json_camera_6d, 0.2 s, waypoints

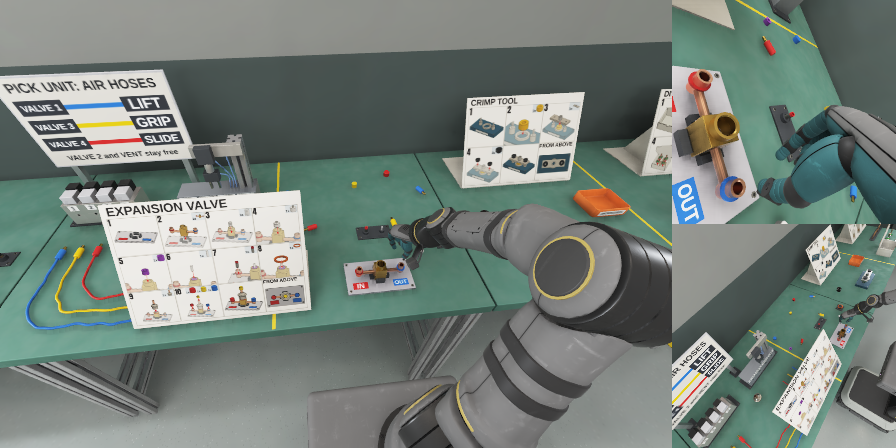R 164 69 762, 11 63 77, -57 -59 57, 14, tips 12 21 105, 12 58 106, 5 37 62. Base. Camera 680, 0 -69 -72
{"arm": {"position": [0.164, 0.069, 0.762], "rotation": [-0.811, 0.506, -0.292, -0.573, -0.592, 0.566], "gripper": 0.014, "thumb": [0.012, 0.021, 0.105], "index": [0.012, 0.058, 0.106], "middle": [0.005, 0.037, 0.062]}, "base": [0.000, 0.000, 0.000]}

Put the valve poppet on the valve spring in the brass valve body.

{"arm": {"position": [0.206, 0.057, 0.783], "rotation": [-0.918, 0.336, -0.212, -0.390, -0.665, 0.636], "gripper": 0.014, "thumb": [0.013, 0.021, 0.105], "index": [0.013, 0.058, 0.106], "middle": [0.005, 0.037, 0.062]}, "base": [0.000, 0.000, 0.000]}
